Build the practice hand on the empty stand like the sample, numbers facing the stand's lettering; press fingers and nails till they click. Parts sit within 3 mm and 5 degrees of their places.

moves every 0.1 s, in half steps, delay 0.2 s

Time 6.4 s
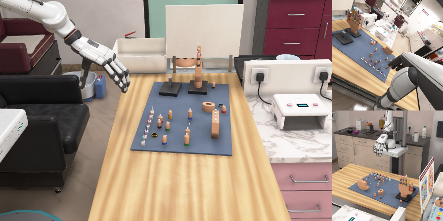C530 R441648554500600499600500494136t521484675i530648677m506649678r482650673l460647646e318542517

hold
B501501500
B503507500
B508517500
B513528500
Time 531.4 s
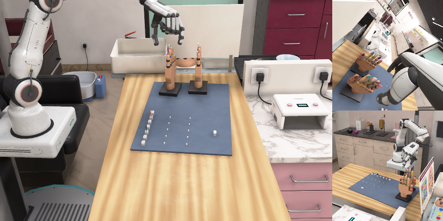C530 R502640644505597476595489473058t521510677i521617678m509561605r486557593l469555585e388576594

Rt500508494i502490486
Rt500509487i502490493
Rt501509483i501491498
Rt502507484
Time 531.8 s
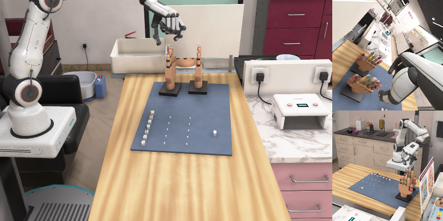C530 R502640644505597476595489473038t522521675i523600658m509561605r486557593l469555585e388576594

Rt502509491i501495500
Rt501510496i500496500
Rt501509499i500497500
hold
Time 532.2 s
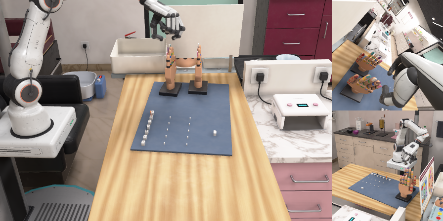C530 R502640644505597476595489473022t524533655i525591656m509561605r486557593l469555585e388576594

Ri500499500
Rt500502500
Rt500502500
Rt500499500i500499500
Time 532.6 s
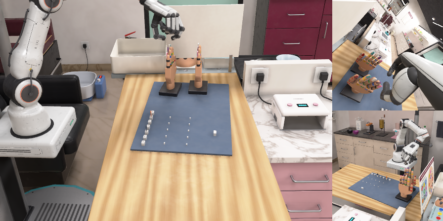C530 R502640644505597476595489473011t524542654i525588657m509561605r486557593l469555585e388576594

Rt500505498i501493497m500500498r500500498l501501498
Rt500501500i500499500m500501500r500500501l501500500
Rt501506499i501496499m500501498r500500499l501500499
R499498499499500501500t500500501i500503501m500500501r500500501l500500501
R499500499
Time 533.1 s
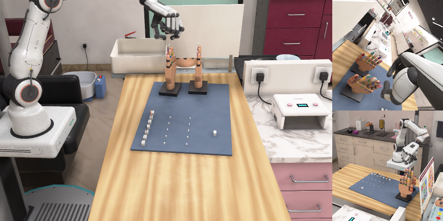C530 R502640644505597476595489473007t525545654i525585656m509562604r486557593l470555584e388576594

Ri499503501
R497502497
hold
R497500497
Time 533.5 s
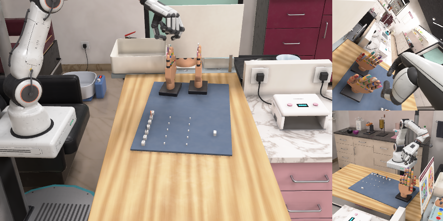C530 R502640644504597476596489473007t525546654i525587657m509561605r486557594l470556585e389577594

R499500499
hold
R499500499
R497500497
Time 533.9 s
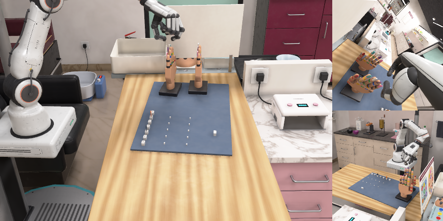C530 R502640644504597476596489473007t525546654i525588657m509561605r486557594l470556585e389576594

hold
R497500497
R499500499
R499500499
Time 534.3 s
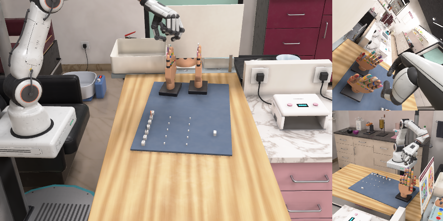C530 R502641644504597476596489473007t525546654i525588657m509561605r486557594l470556585e389576594

R499500499
R497502497
hold
R499502499
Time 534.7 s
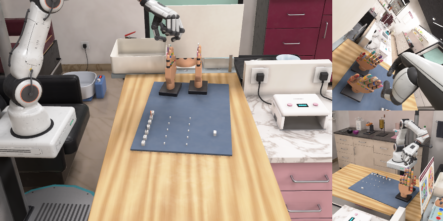C530 R502641644504597476596489473007t525546654i525588657m509561605r486557594l470556585e389577594

R497504500
R496506498
R497506497
R497506497
